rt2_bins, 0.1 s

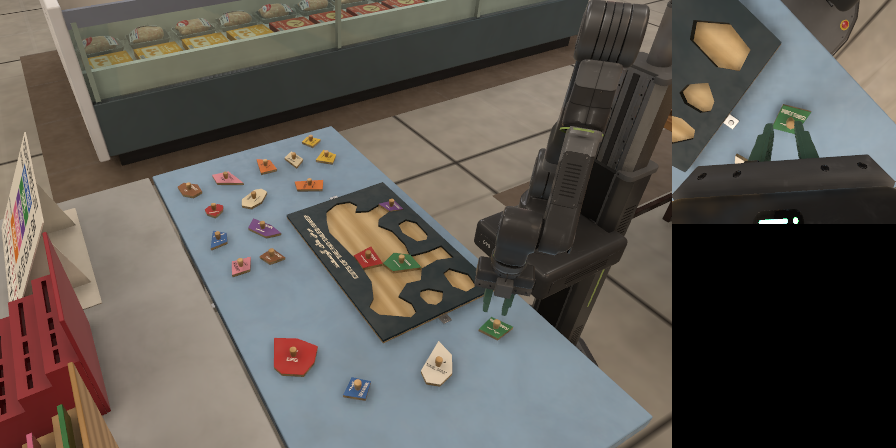R 362 161 66, 0 -1 -100, -72 69 -1, 28. Base. Camera 1024 684 945, -36 -68 -64, -88 47 -1

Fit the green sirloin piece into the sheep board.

0 127 131 124 128 128 128 189 128 128 128
